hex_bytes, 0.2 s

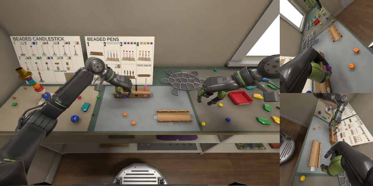R 278 394 281, -1 100 -2, -94 0 35, 12, tips 15 28 124, 15 66 126, 6 44 74, -10 40 66, -21 39 59. L -77 476 378, 0 100 1, -99 0 -10, 7, tips 15 -30 124, 16 -60 126, 7 -45 65, -10 -41 58, -21 -41 52. Base. Head 0 50. Camera 564, 0 77 64, 100 0 0

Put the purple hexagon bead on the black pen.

800800800800800800E028008008008008008008008008008008008008008008006FD7146857FB80265BFFF800800800800800800800800800800800800800800800800800800800800
